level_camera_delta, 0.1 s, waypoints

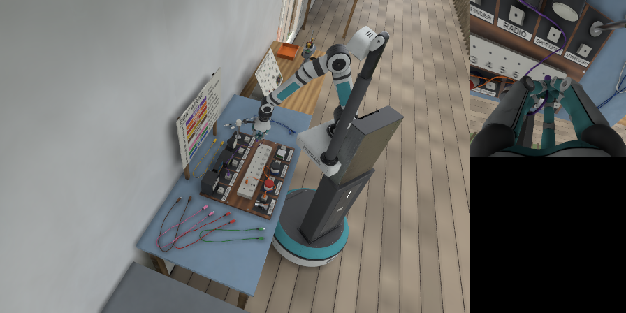R 190 1219 1217, -9 100 4, 78 4 62, 0, tips 0 -7 144, 7 -2 144, 5 6 144, -3 8 144, -8 -3 144. Base. Camera 2196, 3 76 65, 100 -4 0

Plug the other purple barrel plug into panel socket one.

R461501366498468497537t500527477i464512463m477470462r520467462l536513462 B500500500
